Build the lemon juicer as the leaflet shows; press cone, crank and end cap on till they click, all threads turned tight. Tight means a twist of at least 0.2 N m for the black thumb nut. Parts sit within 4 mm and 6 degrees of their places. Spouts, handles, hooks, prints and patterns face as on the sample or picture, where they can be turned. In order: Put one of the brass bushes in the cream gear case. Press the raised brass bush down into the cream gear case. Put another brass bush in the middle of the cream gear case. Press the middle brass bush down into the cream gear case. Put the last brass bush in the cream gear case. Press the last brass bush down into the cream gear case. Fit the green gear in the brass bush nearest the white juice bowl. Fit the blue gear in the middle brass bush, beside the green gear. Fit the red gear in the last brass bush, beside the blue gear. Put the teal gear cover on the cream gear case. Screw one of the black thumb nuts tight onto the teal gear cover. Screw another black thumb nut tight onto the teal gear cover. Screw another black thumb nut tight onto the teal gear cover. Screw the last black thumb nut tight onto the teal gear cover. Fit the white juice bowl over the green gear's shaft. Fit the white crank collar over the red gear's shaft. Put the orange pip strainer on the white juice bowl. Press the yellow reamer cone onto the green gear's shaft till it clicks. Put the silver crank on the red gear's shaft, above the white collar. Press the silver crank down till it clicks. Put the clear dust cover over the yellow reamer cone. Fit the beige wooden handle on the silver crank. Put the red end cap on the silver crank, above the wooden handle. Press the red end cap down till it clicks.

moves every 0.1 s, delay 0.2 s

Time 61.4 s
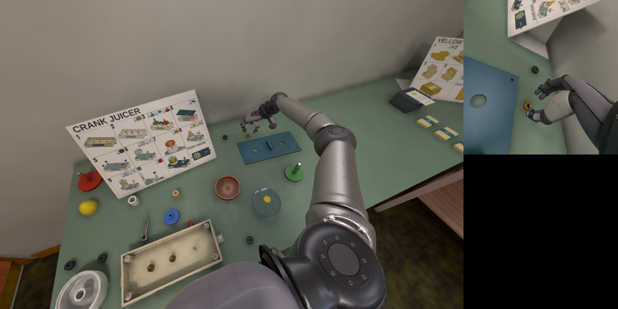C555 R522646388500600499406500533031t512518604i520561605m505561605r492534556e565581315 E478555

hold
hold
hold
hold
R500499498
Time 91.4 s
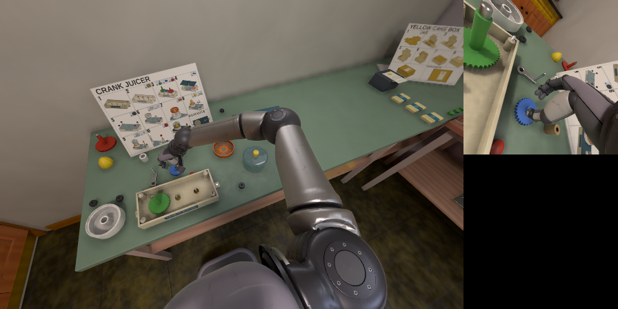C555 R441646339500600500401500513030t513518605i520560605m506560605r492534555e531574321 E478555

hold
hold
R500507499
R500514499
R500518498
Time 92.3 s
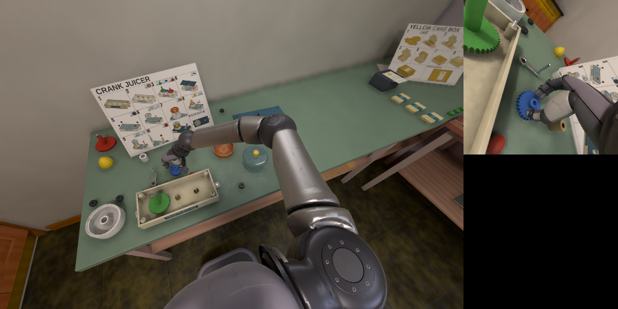C555 R442652339500600501401500513030t513518605i520560605m506560605r492534555e530577321 E478555

hold
Rt500504500i500497500m499497500
Rt500505500i500496500m499496500
Rt500505500m500496500
Rt500505500i500496500m500496500
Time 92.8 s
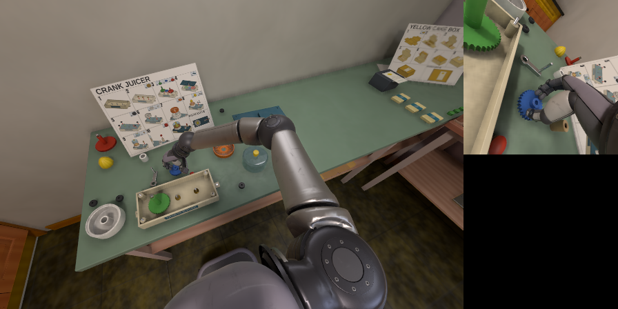C555 R441652339500600501401500513027t513520605i520559605m505559605r492534555e530577321 E478555

Ri500496500m500496500
Rt499504500i500496500m500496500
Rt499504500i500496500m500496500
Rt500505500i500496500m500496500
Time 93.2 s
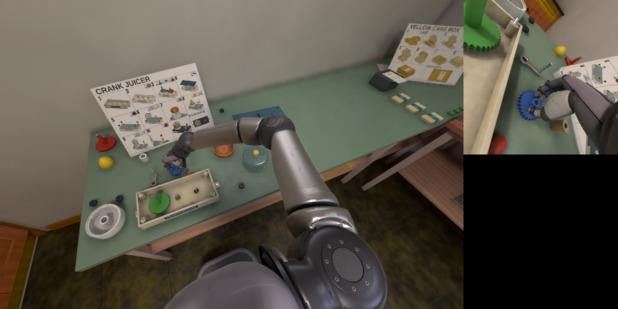C555 R441652339500600501401500513016t513525605i520554605m505554605r492534555e530577321 E478555

Rt500500499i500496500m500501500
Rt500505498i500499499m500499499
R500500499t501510497i499497499m500496498r500500498
Rt501512497m500495498
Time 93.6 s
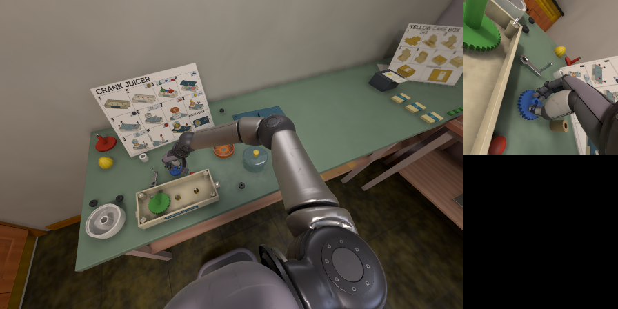C555 R441652339500600501401500513013t513526605i520551606m505552605r492534555e530577321 E478555

Rt501510498i499496499r500500497
hold
Rt501509497r500500498
Ri499495498m500495498r500500498
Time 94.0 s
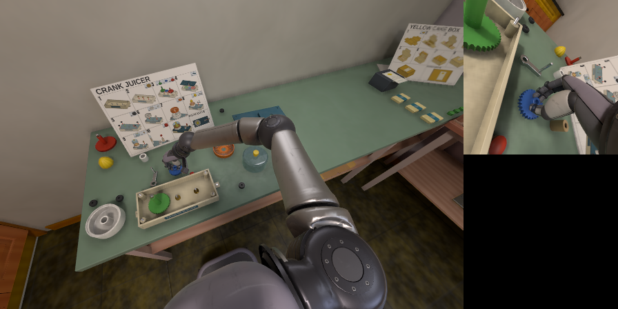C555 R441652339500600501401500513011t513529604i520551605m505552605r492534553e530577321 E478555

hold
Rr500500498
R500497498r500500498
R501487495r500500498
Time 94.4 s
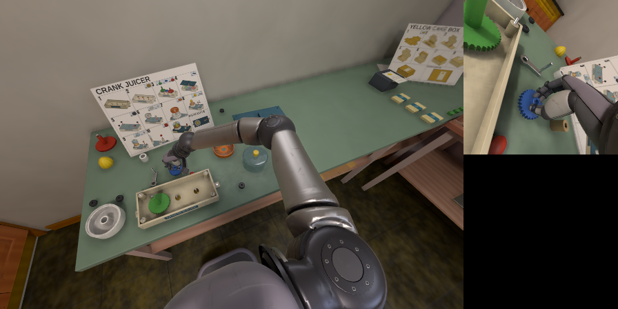C555 R441652339500600501401500513011t513528604i520551605m505552605r492534550e530577321 E478555

R502474489r500501498
R505463479e515473501
R508459469e519469500
R512467458e519472499
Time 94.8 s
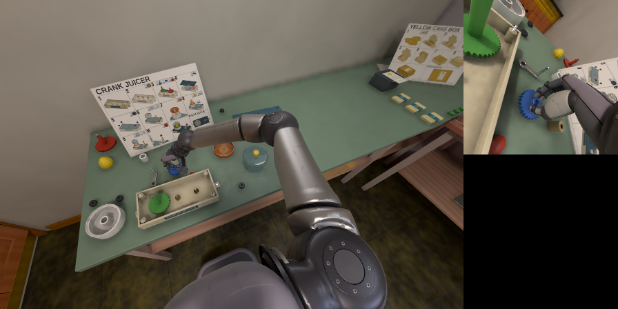C555 R442645336500600501401500514011t513528604i520551605m505552605r492535548e532571321 E478555

R513478450t500512496i499494498m499494498r500501499e517476498
R514494445t501513496m499493498e513489499
R514503446e511501500
R512508454
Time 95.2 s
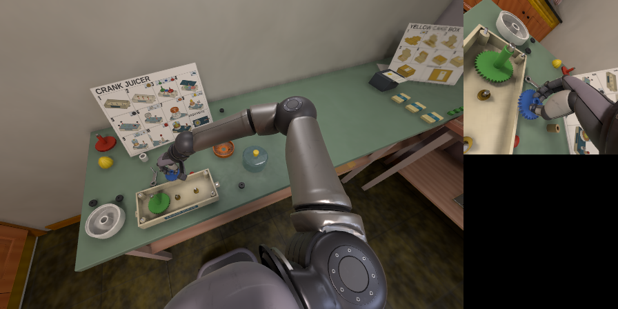C555 R447636321500600501401500513010t513529604i520551605m505552605r492535547e538563321 E478555

R509508464
R505505478
hold
hold
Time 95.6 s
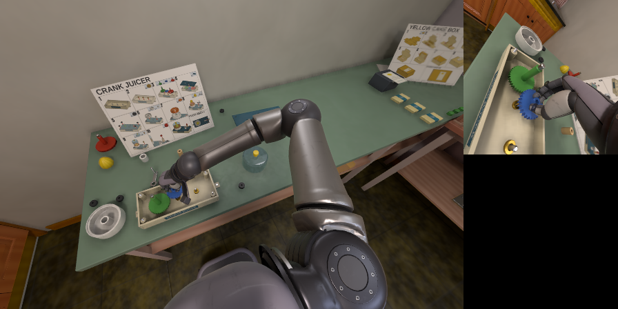C555 R451640307500600501401500514010t513529604i520551605m504551605r492536547e541567322 E478555

hold
hold
R500504499t500512496
R500508499
R500512499
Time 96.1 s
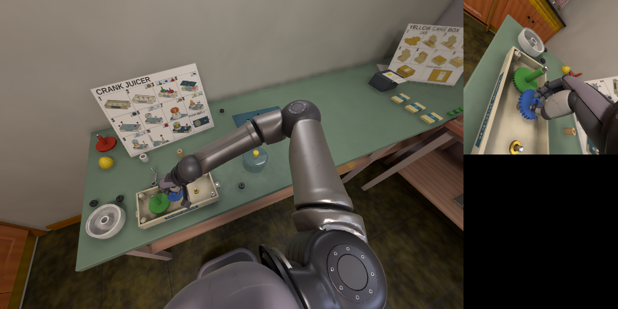C555 R451640307500600501401500513010t513529604i520551605m504551605r492536547e541567322 E478555

R499513499
R499514499
R500514499
R500512499
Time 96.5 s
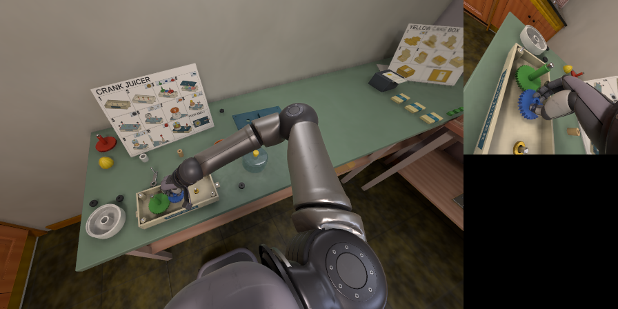C555 R451645307500600500401500513010t513529604i520551605m504551605r492536547e540570322 E478555

R500509499
R500506499
hold
hold
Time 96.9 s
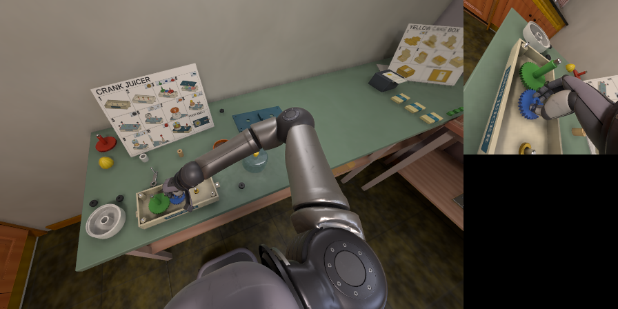C555 R451648307500600500401500513010t513529604i519551605m504551605r492536547e539572322 E478555

hold
R500501500t500506498i500497499m500497498
Rt500501500i500500501m500499500
R499500500t500498500i500502500m500502500
Rt500497500i500503500m500503500
R499499500t500496500i500504500m500504500
R500495499t500491500i500508500m500508500r500499502
R500485499t500490500i500507500m500506500r500499504
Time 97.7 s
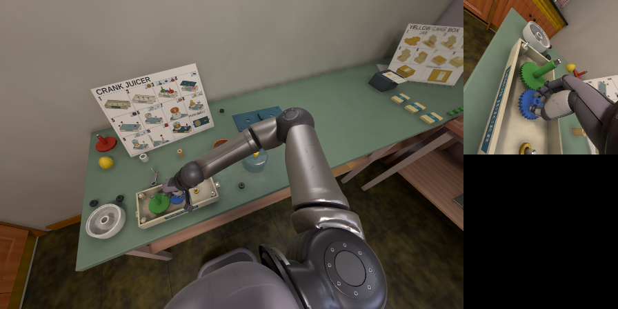C555 R451648307500600500401500513015t513527604i520553605m504554605r492536547e539572322 E478555

R500473499t500494500i500504500m501504500r500500505
R500461499t500498500r500499505
R499455499r500499504
R499455499r500499503
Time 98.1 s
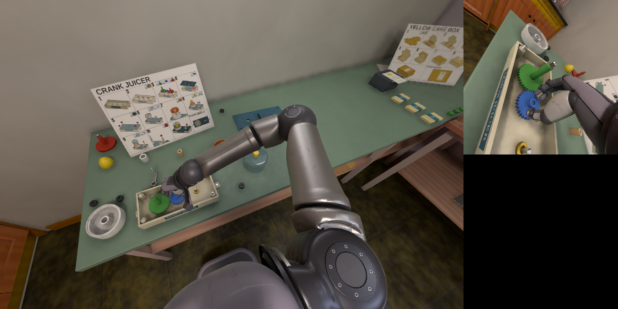C555 R451640307500600501401500514030t513518604i520560605m505560605r492535552e541567321 E478555

R499462499e505476495
R500475499e506488497
R500488499e504496499
Re502500500
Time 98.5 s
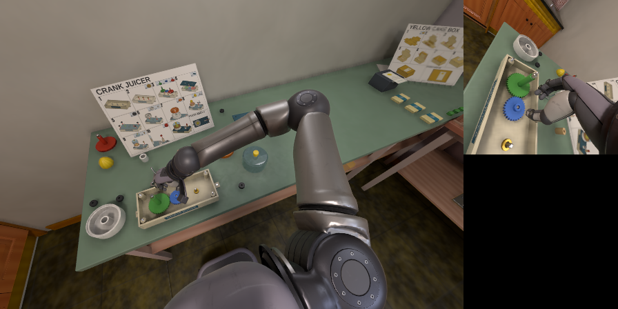C555 R451628307500600501401500513030t513518604i520560605m505561605r492534555e543558320 E478555

hold
hold
B501500501
B506500508
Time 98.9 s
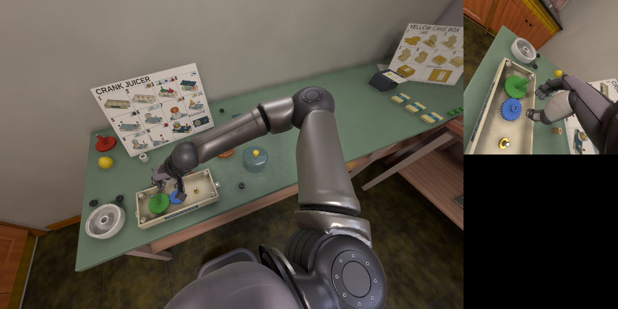C555 R451626307500600500401500513030t513518604i520560605m505561605r492534555e543557320 E478555

B514500520
B524500536
B534501550
B542501561
